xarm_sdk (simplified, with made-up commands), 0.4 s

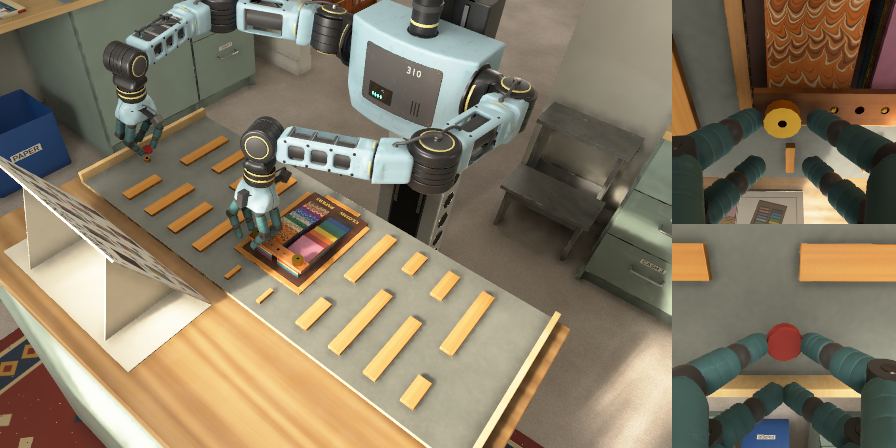R 514 -446 78, 0 -8 -100, 100 1 0, 18, tips 18 -17 131, 19 18 131, -19 6 127, -19 -7 127. L 543 -47 69, 18 0 -98, 0 100 0, 28, tips 19 22 131, 19 -22 131, -19 -21 131, -19 21 130. Base. Camera 1045 509 862, -58 -40 -71, -62 78 6
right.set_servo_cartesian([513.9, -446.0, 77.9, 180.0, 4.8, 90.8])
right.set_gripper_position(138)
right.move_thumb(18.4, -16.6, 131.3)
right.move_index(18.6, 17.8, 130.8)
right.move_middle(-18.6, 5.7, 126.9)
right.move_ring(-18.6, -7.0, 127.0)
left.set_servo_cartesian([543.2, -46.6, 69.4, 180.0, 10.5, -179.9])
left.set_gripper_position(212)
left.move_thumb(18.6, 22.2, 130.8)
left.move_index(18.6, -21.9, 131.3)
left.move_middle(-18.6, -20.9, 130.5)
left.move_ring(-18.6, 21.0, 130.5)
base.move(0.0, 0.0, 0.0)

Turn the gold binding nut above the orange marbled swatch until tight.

right.set_servo_cartesian([513.9, -446.2, 77.8, 180.1, 4.8, 90.8])
right.set_gripper_position(27)
right.move_thumb(18.4, -5.2, 126.9)
right.move_index(18.6, -0.3, 123.9)
right.move_middle(-18.6, 1.4, 125.2)
right.move_ring(-18.6, -3.2, 125.1)
left.set_servo_cartesian([544.1, -43.0, 67.5, 180.0, 2.3, -165.8])
left.set_gripper_position(214)
left.move_thumb(18.6, 21.6, 130.7)
left.move_index(18.6, -21.5, 131.2)
left.move_ring(-18.6, 21.3, 130.6)
